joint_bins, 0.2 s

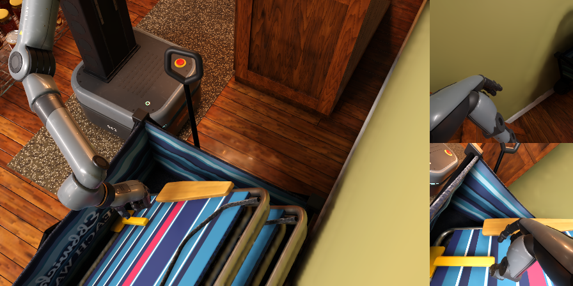R joints 3 48 12 67 84 -76 -100, 465 -559 516, 21 -10 -97, 42 91 0, 30, tips 17 15 124, 26 79 125, 6 44 75, -13 40 67. L joints 46 -14 -3 106 -18 -114 10, 580 99 886, 0 0 -100, -100 0 0, 96, tips 17 13 122, 29 -106 123, 6 -107 125, -18 -107 121. Torso joints 425. Camera 892 -837 1616, -27 44 -86, 86 50 -2

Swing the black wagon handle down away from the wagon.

114 135 136 166 129 119 155 87 128 128 128 128 128 128 128 128 128 128 128 128 128 128 128 128 128 128 128 255 128 128 128 128 128 128 128 128 128 128 128 128 128
